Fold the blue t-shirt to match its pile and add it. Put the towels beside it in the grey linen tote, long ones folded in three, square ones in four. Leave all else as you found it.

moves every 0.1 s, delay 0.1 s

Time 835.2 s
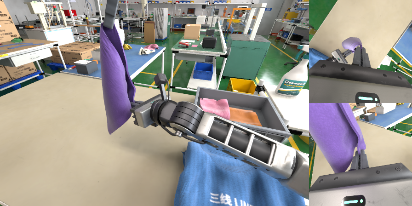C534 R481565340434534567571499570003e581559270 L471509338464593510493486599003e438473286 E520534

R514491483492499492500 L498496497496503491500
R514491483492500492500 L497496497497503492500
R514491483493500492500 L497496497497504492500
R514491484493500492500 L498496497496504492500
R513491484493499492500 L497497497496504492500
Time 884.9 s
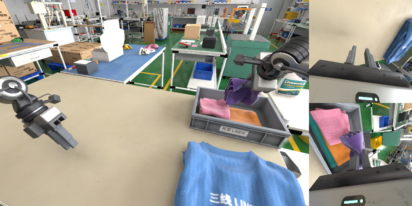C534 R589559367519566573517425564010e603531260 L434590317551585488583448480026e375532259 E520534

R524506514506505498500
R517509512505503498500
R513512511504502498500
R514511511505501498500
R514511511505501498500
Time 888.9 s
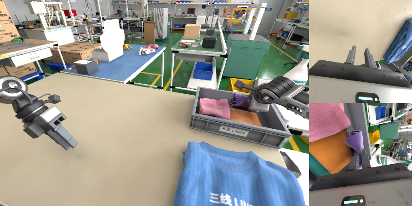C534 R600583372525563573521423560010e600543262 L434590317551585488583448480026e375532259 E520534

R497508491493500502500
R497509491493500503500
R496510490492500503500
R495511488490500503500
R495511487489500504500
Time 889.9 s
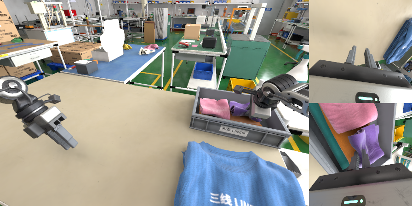C534 R596593361518584551528446580010e600542262 L434590317551585488583448480026e375532259 E520534

R498505494
R499502498
hold
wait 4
R499504496
R498507493
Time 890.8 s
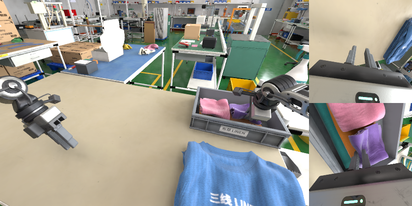C534 R596594359517586548528449581010e600543262 L434590317551585488583448480026e375532259 E520534

R498506494
hold
R500501500499500501500
R500501500
hold
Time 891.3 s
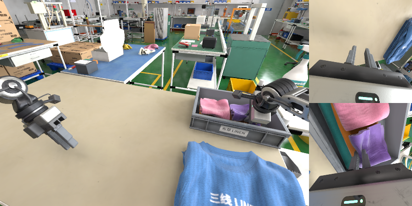C534 R595596358517586548529450582010e601543261 L434590317551585488583448480026e375532259 E520534

R500501499500500500510
hold
hold
hold
R500499501500500500510
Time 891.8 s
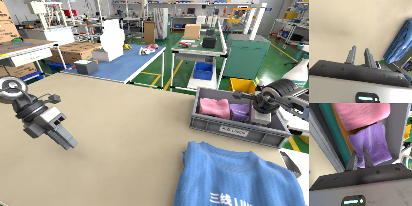C534 R595596357517586548529450582020e601544261 L434590317551585488583448480026e375532259 E520534

hold
R499499500
R499495497
R498490494
R498488493
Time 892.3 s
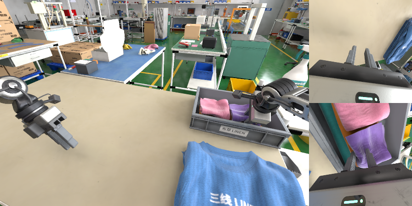C535 R595595357517586548529450581030e602543260 L434590317551585488583448480026e375532259 E520534

R498488493
R498488493
R498487494
R498488494
R497488494
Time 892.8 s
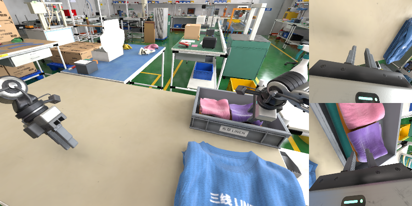C534 R594588353517586548529449581030e605540257 L434590317551585488583448480026e375532259 E520534

R498488494
R498487493
R497484493498500500500
R497480492497500501500
R496477492496500501500
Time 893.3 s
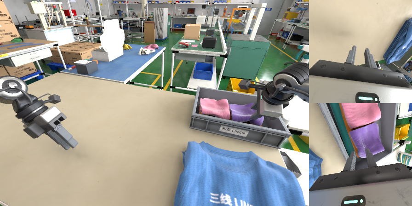C534 R592580350517587546529451582030e607536256 L434590317551585488583448480026e375532259 E520534

R497477491496500501500
R497477492497500501500
R497480492497500502500
R498487495
R500495498499500500500
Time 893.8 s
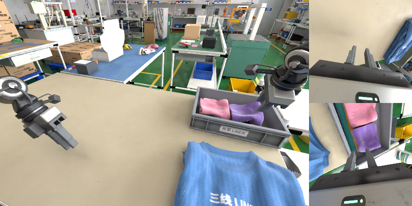C534 R591569345514590541530456585030e607530256 L434590317551585488583448480026e375532259 E520534

hold
hold
E498501
E481509
E451524
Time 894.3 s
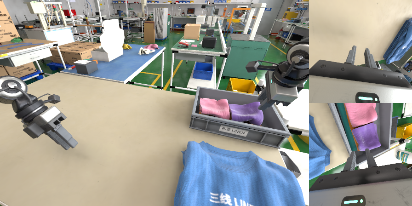C535 R589568346514590541528457586030e607530257 L433590316551585489583448481026e374531257 E519535

E417540
E393553
E386556
E399550
E430534
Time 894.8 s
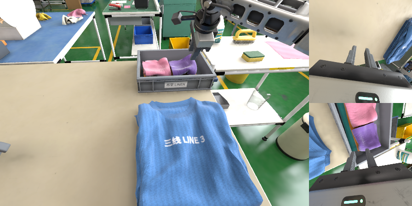C549 R517562377492590543483457589030e576524308 L396583275550585515582448524026e373525196 E490549

hold
hold
hold
hold
hold
hold
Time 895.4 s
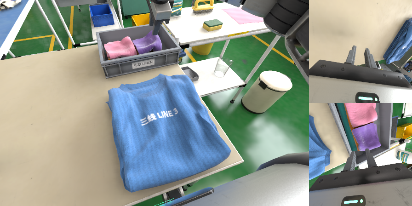C553 R497560379487590541472457586030e565522319 L390582262548585521578448534026e378523180 E483553

R509492490496500502506 L498493499500500501507
R518484479492499504512 L496486498500500501514
R523479475491498506500 L495481498499500501500
R523480475491498506506 L494482498499500501507
R523481475491498505500 L494483499
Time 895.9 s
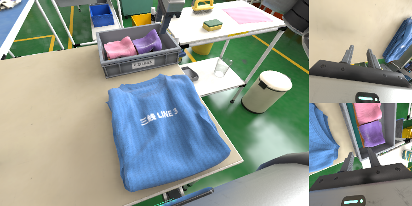C553 R506553370479593530473465590048e576521316 L388575261546586521579449535047e378523179 E483553

R522481475491498505506 L495483498500500501506
R522480475490498505500 L495482498499500501500
R522480475490498505506 L495482498499500501507
R523481475491498505500 L495483499499500501500
R521482477491499505500 L495484498
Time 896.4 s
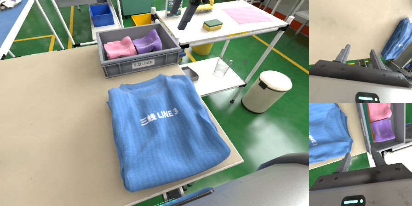C553 R518543357470594514472477593060e588519310 L385566260545587520580451535060e378523179 E483553

R514488486494499503500 L497490499500500501500
hold
R500500499
hold
R499502502501500500489 L500500500
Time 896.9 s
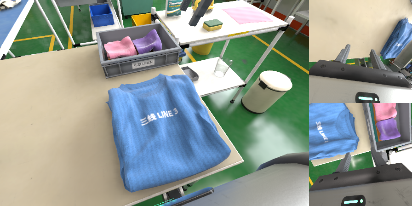C553 R521540353467594509472482594060e591519308 L385563260544588520580452535060e378523179 E483553

R493510515505501499500
R487519528510502497483
R485524534512503496500
R485524534513503496488
R485524534513502496500e485505508
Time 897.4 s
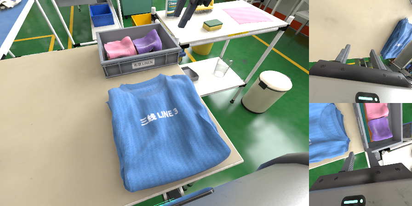C553 R515549366472593525474468591026e585521312 L385563260544588520580452535060e378523179 E483553

R484524535513502496489e482504509
R484524535514503496500
R485524535514503496492
R485523535514502496500
R485523534513502497500
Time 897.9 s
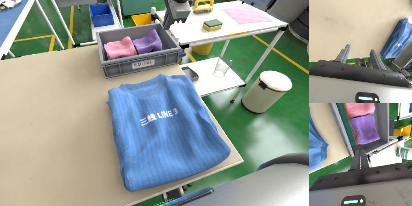C553 R507561384481586547474449582004e575525316 L385563260544588520580452535060e378523179 E483553

R488522529508502498500
R491521523
R493521521
R493521520
R493521520
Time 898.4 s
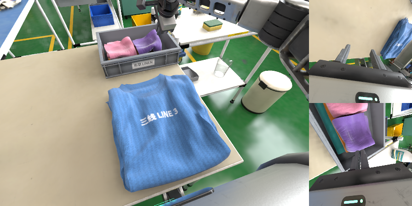C553 R502573397483583553474444579004e564530319 L385563260544588520580452535060e378523179 E483553

R493520518
R495517513
R498513507
R499512504
R499512503
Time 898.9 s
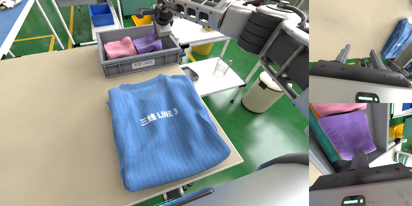C553 R500582403483583553474444579004e556534319 L385563260544588520580452535060e378523179 E483553

R499512503
R500512503
R499513503
R498512503
R499508502
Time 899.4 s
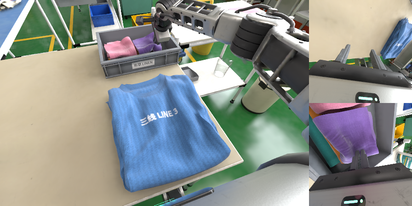C553 R499588405483583553474444579004e553537319 L385563260544588520580452535060e378523180 E483553

hold
hold
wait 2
R500496499
R501491497
R501488497
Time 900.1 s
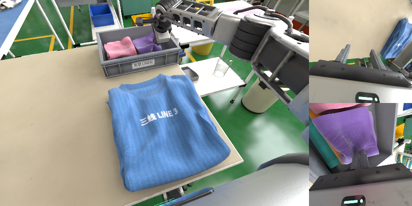C553 R499587405483583553474444579004e554536319 L385563260544588520580452535060e378523179 E483553

R501488497
R501488497
R501488497
R501487497
R501486495500500500508
